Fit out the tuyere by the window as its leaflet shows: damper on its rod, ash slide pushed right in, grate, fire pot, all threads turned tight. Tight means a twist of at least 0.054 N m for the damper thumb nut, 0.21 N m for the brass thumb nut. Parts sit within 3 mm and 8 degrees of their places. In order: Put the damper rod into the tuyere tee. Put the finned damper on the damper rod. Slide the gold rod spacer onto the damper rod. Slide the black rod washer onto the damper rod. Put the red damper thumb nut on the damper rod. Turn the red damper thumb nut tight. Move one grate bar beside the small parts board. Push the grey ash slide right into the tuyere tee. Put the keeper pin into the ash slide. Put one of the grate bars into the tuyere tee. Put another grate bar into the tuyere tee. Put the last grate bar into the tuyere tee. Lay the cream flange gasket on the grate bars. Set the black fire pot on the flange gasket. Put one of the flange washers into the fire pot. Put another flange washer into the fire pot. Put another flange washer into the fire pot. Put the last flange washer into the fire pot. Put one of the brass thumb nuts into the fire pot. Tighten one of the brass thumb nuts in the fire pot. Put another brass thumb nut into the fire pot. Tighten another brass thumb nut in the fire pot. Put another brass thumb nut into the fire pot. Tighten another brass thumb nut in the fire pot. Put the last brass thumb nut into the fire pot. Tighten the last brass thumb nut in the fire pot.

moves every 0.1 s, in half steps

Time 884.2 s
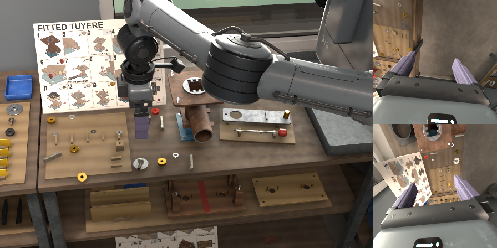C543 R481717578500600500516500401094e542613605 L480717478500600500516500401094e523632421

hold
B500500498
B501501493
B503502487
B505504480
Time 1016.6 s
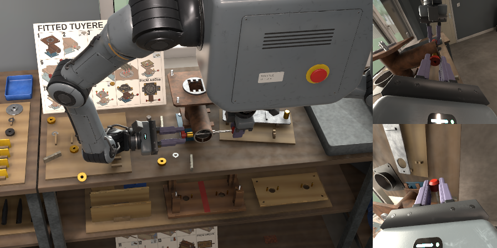C543 R548791548496595530515530406024e637726527 L508790541599500515513551415025e437712505

hold
hold
hold
L498500498500500500510
L498500498500500500506
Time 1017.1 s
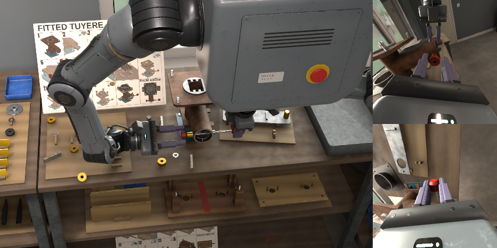C543 R548791548496596529515530406024e637726526 L508790540599500515514551415035e437712505

L498500500
hold
hold
hold
hold
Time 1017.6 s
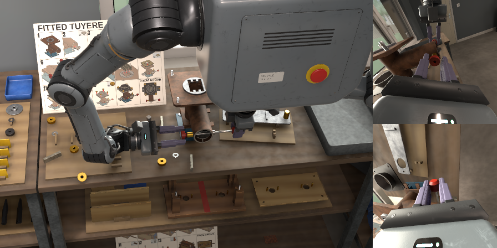C543 R548791548496596529515530406024e637726526 L508790541599500515513551415031e437712505

hold
hold
hold
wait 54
R490496497508498503500
R492498499514498505500
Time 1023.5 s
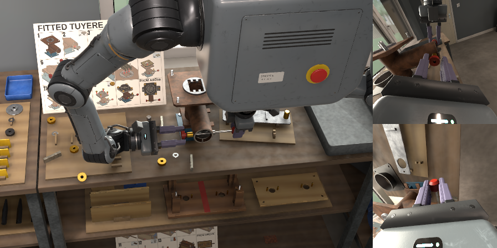C543 R548791548496595532515532406024e637725530 L508790540599500515513551415031e437712505

R490498499516498505500
R494498500514498505500
R494498500508498503500
R494500498502500502500
hold
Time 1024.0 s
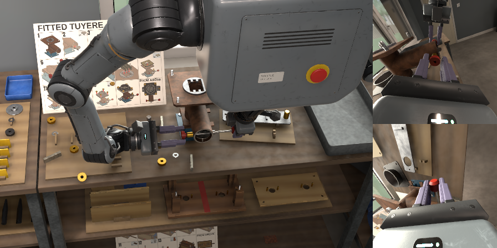C543 R548791548494591542515542410024e635718545 L508790541599500515513551415031e437712505

hold
hold
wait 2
R494498498500500500510
hold
hold
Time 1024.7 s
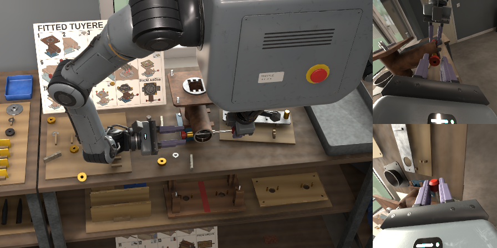C543 R548791548494591542514542410025e635718544 L508790541599500515513551415031e437712505

R494500500
hold
hold
hold
hold
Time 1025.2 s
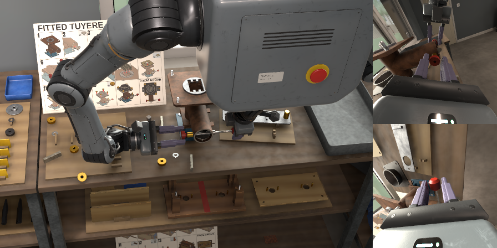C543 R547791548494591542515542410034e634718544 L508790540599500515513551415031e437712505

hold
R502486494 L484500497
R505472488 L470500494498500502500
R513462487496506502500 L470502496486498503500
R523456489492512501500 L478502499474494502511
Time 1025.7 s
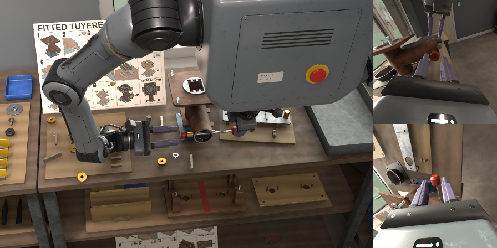C543 R549784546494592540511540409034e638720540 L502790540599503517514544411031e435711503

R540454497490518501500 L488502501468494504500
R550452503488526503500 L492504501464494504520
R557456510486530503500 L494504504464492506500
R561466512484532503500 L498504500464492506512
R559486512484532505500 L498504502464494504500
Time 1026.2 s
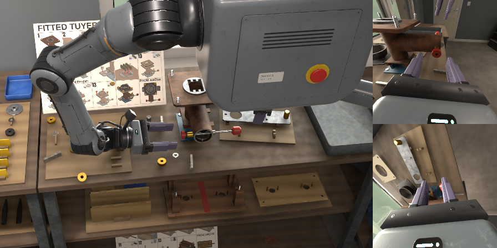C543 R564773547499596527486526405034e649725508 L501791540597514521519513403059e428703505

R559504512484532503500 L498504504464494504507
R561520512484532503500 L498504504464494506500
R559534512484532503500 L498502502464494506507
R559546512484532503500 L498502500464494506500
R557554512484532503500 L498504502464492506500
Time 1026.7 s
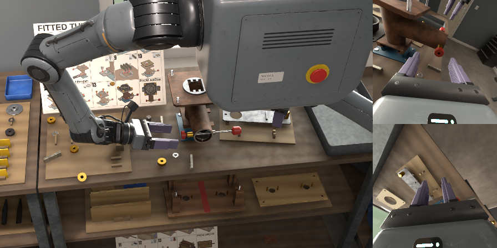C543 R581782549501600510457509410034e641725477 L500792541595526519525479405073e424696508

R553558509486530503500 L498504504466492506500
R548556507488528503500 L496504506466492504500
R534544506490520501500 L495504510464490504500
R518528505494512502500 L497504512464490506500
R508512503 L495502516466488506500
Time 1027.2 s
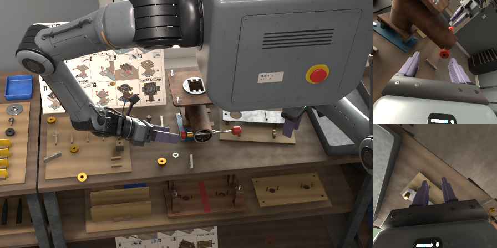C543 R590793551499600500441500420034e623726467 L499793543591537517535450421073e421691509

L493504520466488504500
L493506522466486504500
L494504526468484506500
L490504527468484506500
L490504531468482506500
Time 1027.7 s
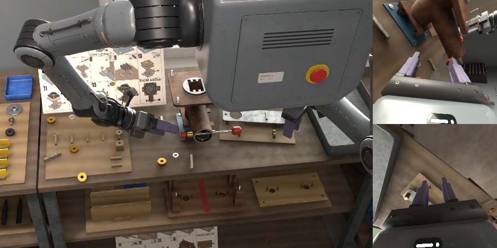C543 R590793551500600500441500420034e623726467 L497794550586547517548430447073e420688511

L490506535470482506500
L490506537470480506500
L488506537470480506500
L488506537470480506500
L488506537470480506500
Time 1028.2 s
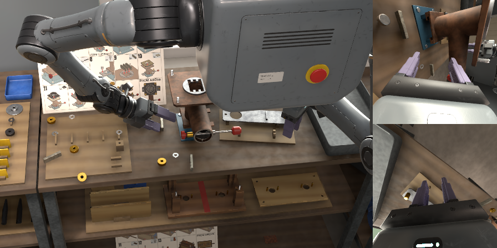C543 R590793551500600500441500420034e623726467 L494796560581557517559423476073e421687514

L488506537470480506500
L488506537469480508500
L490504537469480508500
L490506533470480506500
L488506531472478506500
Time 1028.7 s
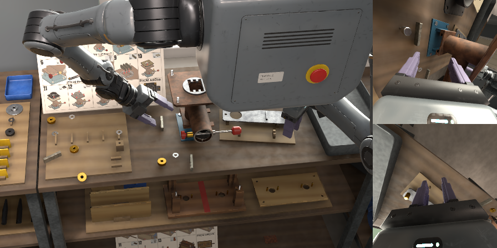C543 R590793551500600500441500420034e623726467 L491798571573567514565426515073e423686519

L490504527472478506500
L490504525472476506500
L492504524474474506500
L493504520474474506500
L493504518475474508500
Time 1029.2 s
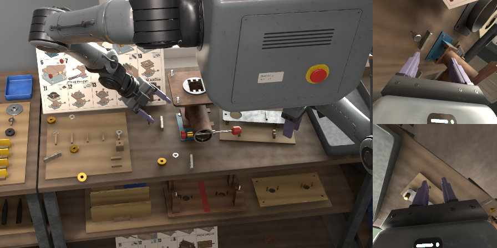C543 R590793551500600500441500420034e623726467 L489799577565575512562439549073e425686523

L493504514475474508500
L495502510478472507500
L495502508479472509500
L496502504479472509500
L498502504479470509500
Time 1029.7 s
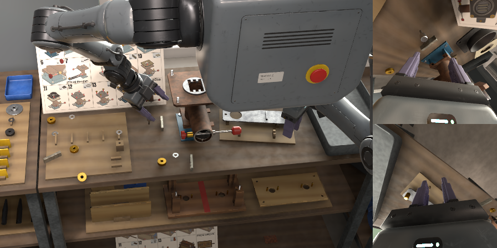C543 R590793551500600500441500420034e623726467 L487799579555582512549457576073e426687524

L496504502479470509500
L498502502479470509500
L498502502479470509500
L498502502482472507500
L498502500488484503500
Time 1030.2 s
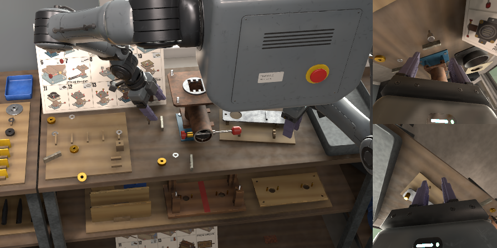C543 R590793551500600500441500420034e623726467 L487800580546588510529474592073e427687525

L498502498496496502500
hold
hold
L500500500500500500500
L500500500498498500500
L498500502492486503500
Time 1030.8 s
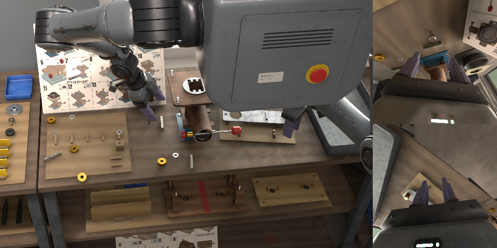C543 R590793551500600500441500420034e623726467 L486800580545589509526478594073e428688525

L498502502484476507500
L500504500479470509500
L500506500479470509500
L500508500481472509500e515502519
L500512500484476507500
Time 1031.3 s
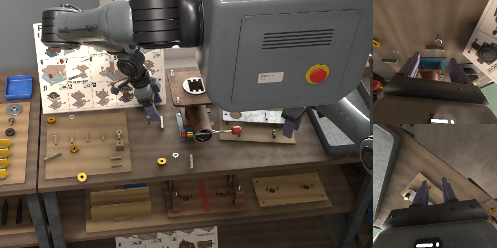C543 R590793551500600500441500420034e623726467 L486801580536593504502495600073e431689528

L504518502490486505500
R500500500 L508522501496494502500
L506514500498498500500
hold
L500500502
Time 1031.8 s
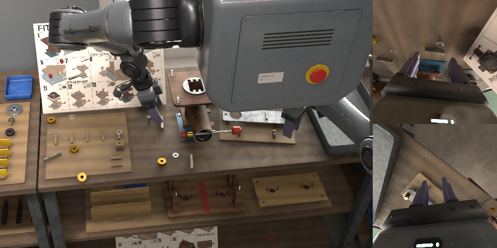C543 R590793551500600500441500420034e623726467 L487805580534594502495500600073e434691530

hold
hold
hold
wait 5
L506510500500498500500
L510524501500496500500
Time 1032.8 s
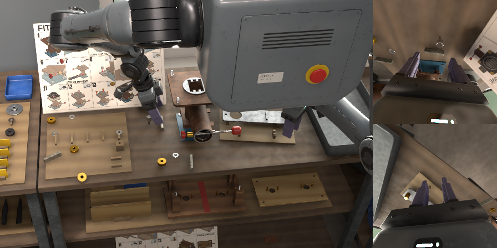C543 R590793551500600500441500420034e623726467 L488807580534594502494500600073e435692531

L516534499500496500500
L514538497500496500500
L512532499500496500500
L508520499
L504508500
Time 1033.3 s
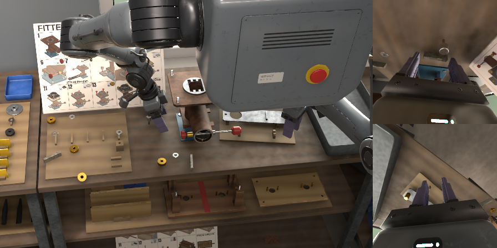C543 R590793551500600500441500420034e623726467 L491815580534594503491500600073e440697531

hold
hold
L500500500500500500460
L500500500500500500460
L500500500500500500460
L500500500500500500460
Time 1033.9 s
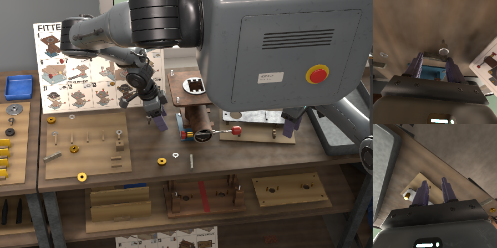C543 R590793551500600500441500420034e623726467 L491815580534594503491500600057e440697531

L500500500500500500490
L500500500500500500490
L500500500500500500490
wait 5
L500486500
L498470498500498500500
L491466485500488500500
L486470467500478500500
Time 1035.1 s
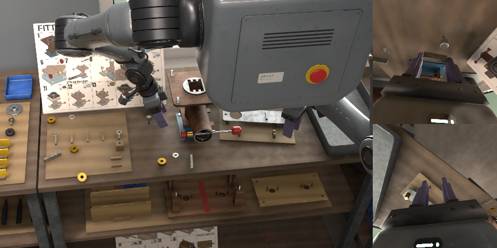C543 R590793551500600500441500420034e623726467 L491811580534594504489500599057e436695529

L483478451500470500500
L479484447500466500500
L477490446500464498500
L477492446500464498500e462488441
L478496444500464500500e467486446
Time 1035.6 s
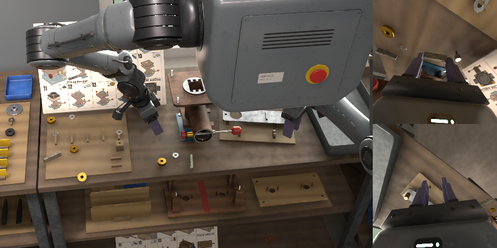C543 R590793551500600500441500420034e623726467 L485805564531594515456500590057e423692512

L477498446500462500500
L479504449500466500500
L481510457500472500500
L488518473500482498500
L497522490500492498500
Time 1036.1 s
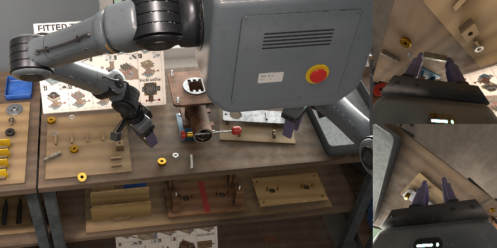C543 R590793551500600500441500420034e623726467 L479807553525594523433500574057e418691500

L500516498500498500500
hold
hold
hold
hold
hold
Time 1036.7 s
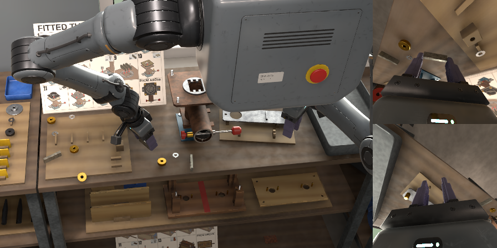C543 R590793551500600500441500420034e623726467 L479809552525594523432500573057e418692500

hold
L500508500
L498518500
L500520498
L500518498
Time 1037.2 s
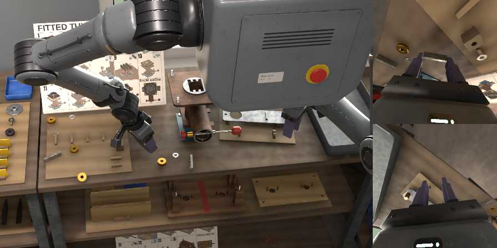C543 R590793551500600500441500420034e623726467 L479813552525594523432500573057e419694501

L500514500
L498512500
L500506500
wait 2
L502502500500500500510
L502502500500500500508
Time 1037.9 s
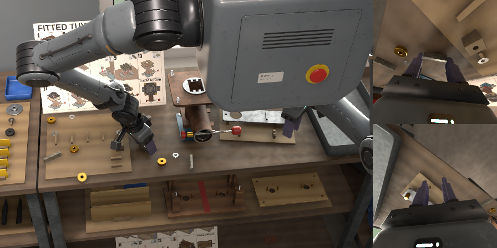C543 R590793551500600500441500420034e623726467 L479815552525594523432500573057e420695501

hold
hold
L500500500
hold
hold
hold
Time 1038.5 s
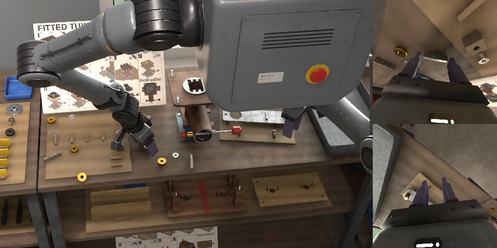C543 R590793551500600500441500420034e623726467 L479815552525594523432500573067e421695501

hold
hold
hold
L500486500
L498472498
L492464493498500502500
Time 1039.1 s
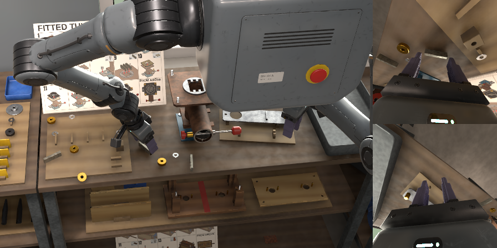C543 R590793551500600500441500420034e623726467 L479812552525594523432500573065e419693500

L485460485496500506500
L474458470491500509500
L461460455485500513500
L450460443483500519500
L444460434481500521500e479458487
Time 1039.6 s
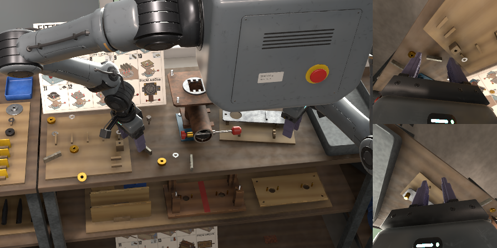C543 R590793551500600500441500420034e623726467 L468799540512598512432500573065e413684496

L444464436481500519500
L449470445483500517500
L465482460487500513500
L480490475491500507500
L493494490496500504500
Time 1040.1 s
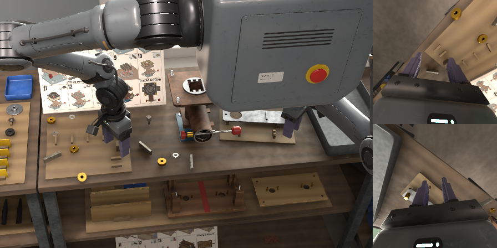C543 R590793551500600500441500420034e623726467 L458793529500600501432500573065e410677492

hold
hold
hold
hold
R495502508502498500500
R486506525508494501500
